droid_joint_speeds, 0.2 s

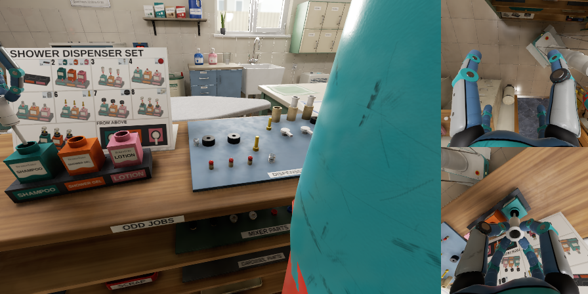R joints 88 22 -66 42 84 -94 68, 603 -125 201, 0 0 -100, 86 -52 0, 25, tips 0 -20 123, 20 0 122, 0 19 123, -18 0 123. L joints 80 67 -51 103 -78 108 -34, 436 285 323, 0 0 -100, 0 -100 0, 126, tips 0 73 123, 73 0 123, 0 -73 123, -73 0 123. Torso joints 542. Base. Head -58 31. Camera 124 -76 279, 45 -73 -52, -85 -53 0

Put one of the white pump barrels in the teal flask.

[-0.19, -0.06, -0.03, 0.00, -0.11, 0.17, 0.00, 0.92, 0.000, 0.000, 0.000, 0.000, 0.000, 0.000, 0.000, 0.000, 0.000, 0.000, 0.000, 0.000, -0.01, 0.01, 0.00, 0.01, 0.00, 0.00, 0.00, 0.00, 0.000, 0.000, 0.000, 0.000, 0.000, 0.000, 0.000, 0.000, 0.000, 0.000, 0.000, 0.000, 0.000, 0.000, 0.000, 0.00, 0.00, 0.00]
